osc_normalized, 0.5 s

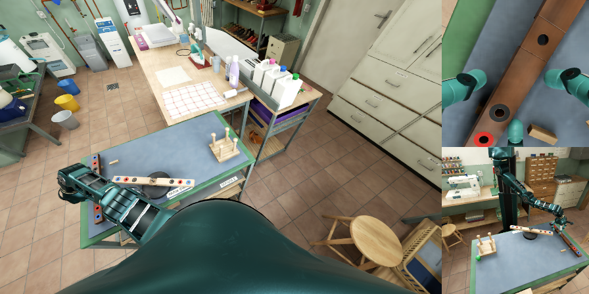R 344 566 50, 16 7 -99, 43 -90 1, 69, tips 0 -43 152, 37 21 152, -37 21 152. Base. Camera 102 -3 744, 57 -3 -82, -5 -100 0

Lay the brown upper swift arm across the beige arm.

[-0.002, -0.003, -0.030, 0.010, 0.000, -0.002, 0.12, 0.000, -0.024, 0.004, 0.040, 0.021, 0.013, -0.040, 0.021, 0.013, 0.000, 0.000, 0.000]
